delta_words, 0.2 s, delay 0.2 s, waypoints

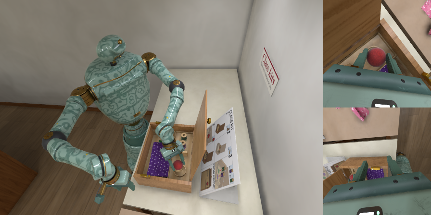R -258 721 250, 15 99 -2, -99 15 7, 55. L -28 824 385, 23 87 -44, -89 0 -46, 52. Base. Camera 959, -10 70 70, 99 14 0

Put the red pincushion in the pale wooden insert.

R away 1 close 1 L right 3 down 2 close 9 B500500500
